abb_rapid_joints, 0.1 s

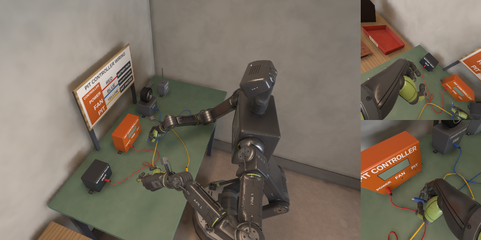R joints 36 8 -40 92 3 -92 118, 575 -56 871, 39 50 -78, 42 -85 -33, 2, tips 17 34 107, 21 56 108, 7 45 63, -10 43 56, -21 41 51. L joints 45 89 -45 129 57 -40 124, 477 281 1080, 46 -75 -48, -74 -62 26, 12, tips 17 -28 106, 17 -66 108, 6 -44 74, -10 -40 66, -22 -39 59. Torso joints 434. Base. Camera 235 816 1963, 12 -70 -70, -98 -18 1
T_ROB_R: MoveAbsJ [36.1,8.4,-39.6,92.4,2.6,-92.4,118.2], vmax, fine, tool0;
T_ROB_R: g_MoveTo 1.7;
T_ROB_R: Set_thumb [17.3,33.7,106.9];
T_ROB_R: Set_index [20.6,55.8,108.2];
T_ROB_R: Set_middle [6.6,45.0,63.2];
T_ROB_R: Set_ring [-10.1,43.1,56.5];
T_ROB_R: Set_little [-21.3,41.5,51.4];
T_ROB_L: MoveAbsJ [45.3,89.3,-45.5,129.2,56.9,-39.9,123.7], vmax, fine, tool0;
T_ROB_L: g_MoveTo 12.4;
T_ROB_L: Set_thumb [17.2,-27.6,106.2];
T_ROB_L: Set_index [17.2,-66.5,108.0];
T_ROB_L: Set_middle [6.1,-43.5,74.2];
T_ROB_L: Set_ring [-9.7,-40.3,65.9];
T_ROB_L: Set_little [-21.5,-38.6,59.0];
Set_torso [433.6];
Set_base [0.0,0.0,0.0];

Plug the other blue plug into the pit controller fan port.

T_ROB_R: MoveAbsJ [37.2,4.3,-37.5,88.1,-0.3,-96.4,124.2], vmax, fine, tool0;
T_ROB_R: g_MoveTo 0.4;
T_ROB_R: Set_thumb [18.5,42.6,102.6];
T_ROB_R: Set_index [20.8,47.5,103.4];
T_ROB_R: Set_middle [6.6,45.0,63.1];
T_ROB_R: Set_ring [-10.3,43.3,56.1];
T_ROB_R: Set_little [-20.9,41.5,51.4];
T_ROB_L: MoveAbsJ [45.2,89.3,-45.5,129.2,56.8,-39.8,123.8], vmax, fine, tool0;
T_ROB_L: Set_thumb [17.2,-27.5,106.9];
T_ROB_L: Set_index [16.9,-66.4,107.9];
T_ROB_L: Set_middle [6.1,-43.4,73.8];
T_ROB_L: Set_ring [-9.7,-40.3,66.1];
T_ROB_L: Set_little [-21.3,-38.6,59.0];
Set_base [0.2,-0.1,0.0];
